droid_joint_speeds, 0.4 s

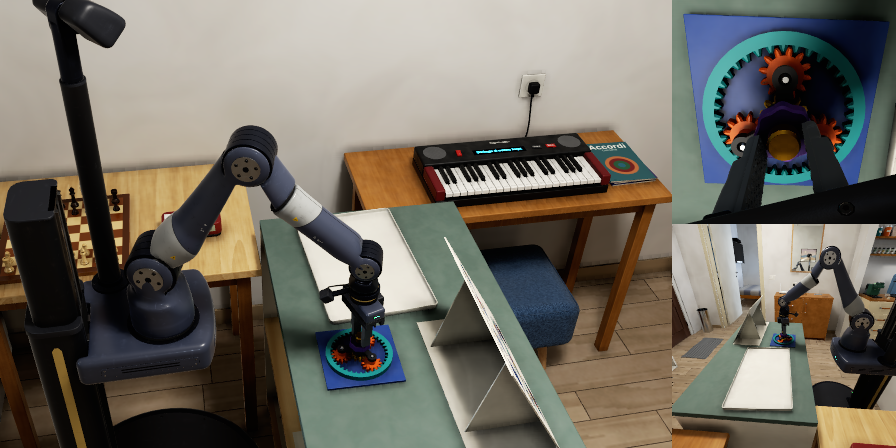R joints 17 42 88 0 50 -34, 497 -134 74, 0 0 -100, -29 96 0, 31. Torso joints 509. Base. Camera 140 -1382 1378, 18 77 -61, 98 -21 3

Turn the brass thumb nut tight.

[0.01, 0.00, 0.01, 0.01, 0.00, -1.97, 0.71, 0.000, 0.000, 0.000, 0.000]
